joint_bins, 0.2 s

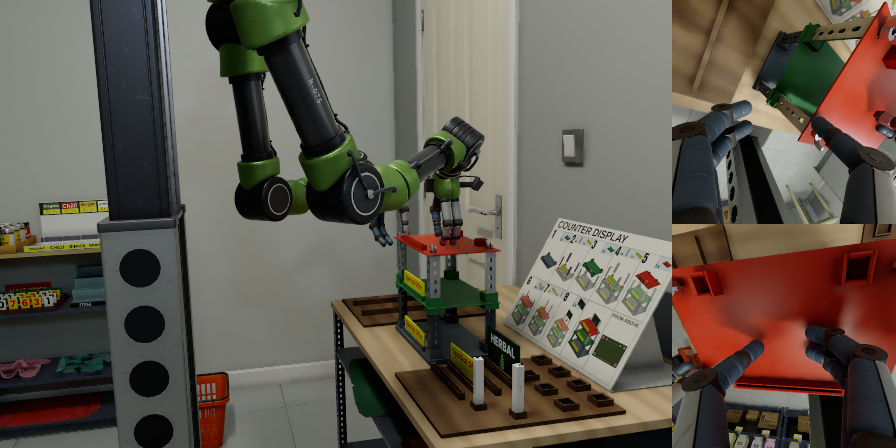R joints -33 20 90 40 -80 127, 498 159 259, 1 16 -99, 0 -99 -16, 43, tips 0 -30 145, 12 30 147, -12 30 147. L joints 41 -1 106 69 -109 99, 436 322 238, 20 -39 -90, 40 -80 44, 61, tips 0 38 145, 12 -41 147, -12 -41 146. Torso joints 786. Base. Camera 23 -1069 474, 18 97 -14, 98 -19 -3

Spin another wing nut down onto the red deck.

128 128 128 128 128 128 101 128 128 128 128 127 128 128 127 128 128 128 128 128 128 128 158 128 131 128 128 128 128 128 128 128 128 128 128 128
